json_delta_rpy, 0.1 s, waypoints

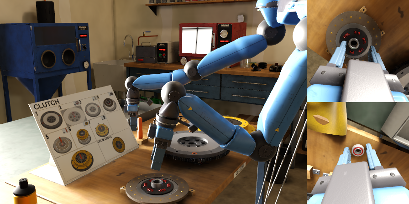R 685 -393 836, 0 0 -100, 4 -100 0, 42. L 540 248 926, 25 2 -97, 7 -100 0, 58. Base. Camera 488 1207 1343, 6 -97 -23, -100 -6 -1

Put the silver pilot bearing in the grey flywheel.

{"right": {"position": {"x": -0.3, "y": 0.2, "z": 0.1}, "rotation": {"roll": 0.0, "pitch": -0.1, "yaw": -0.6}, "grip": 0.07}, "left": {"position": {"x": -0.3, "y": 0.0, "z": 0.2}}, "base": {"forward": 0.0, "left": 0.3, "turn_left": 0.0}}
